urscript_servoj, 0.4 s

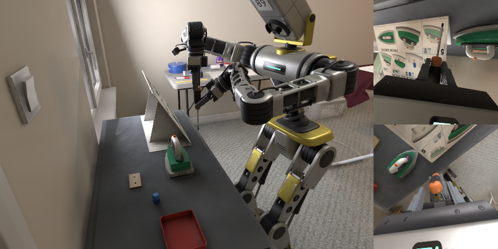R joints 109 46 -84 115 -69 102 107, 360 -159 285, 0 0 -100, -56 -83 0, 54. L joints 80 -2 -87 117 35 -90 81, 354 -156 202, 62 -43 -66, 56 83 0, 27. Torso joints 400. Base. Camera 783 717 574, -35 -83 -43, -91 41 -4
servoj([1.9069, 0.7967, -1.4677, 2.0149, -1.2007, 1.7750, 1.8651]) # right
rq_move(129) # right
servoj([1.4039, -0.0279, -1.5175, 2.0482, 0.6027, -1.5736, 1.4101]) # left
rq_move(193) # left
set_torso([0.400])
set_base([0.000, 0.000, 0.0000])

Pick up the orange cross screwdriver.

servoj([1.8275, 0.8195, -1.5094, 2.0731, -1.2918, 1.7030, 1.8743]) # right
servoj([1.4040, -0.0277, -1.5173, 2.0491, 0.6022, -1.5742, 1.4107]) # left
rq_move(216) # left
set_base([0.000, 0.000, -0.0003])
